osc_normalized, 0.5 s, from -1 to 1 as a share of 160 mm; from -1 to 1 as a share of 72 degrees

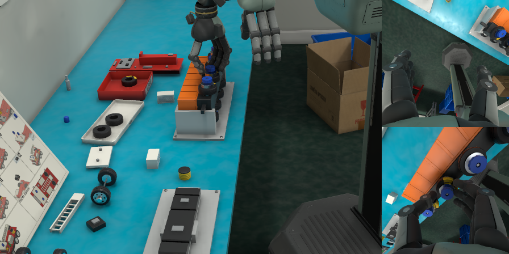R 461 -37 158, 1 0 -100, -92 -40 -1, 34, tips 0 -27 145, 23 24 147, 0 25 147, -23 24 147. L 421 243 318, 0 0 -100, 0 -100 0, 126, tips 0 76 145, 23 -74 147, 0 -74 147, -23 -74 147. Base. Camera 826 1428 808, -17 -86 -49, -97 24 -7

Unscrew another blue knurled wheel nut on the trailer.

[-0.003, -0.010, 0.001, 0.006, 0.001, -0.822, 0.46, 0.000, 0.000, 0.000, 0.000, 0.000, 0.000, 0.000, 0.000, 0.000, 0.000, 0.000, 0.000, 0.000, 0.000, 0.000, 0.000, 0.000, 0.000, -1.00, 0.000, 0.000, 0.000, 0.000, 0.000, 0.000, 0.000, 0.000, 0.000, 0.000, 0.000, 0.000, 0.000, 0.000, 0.000]
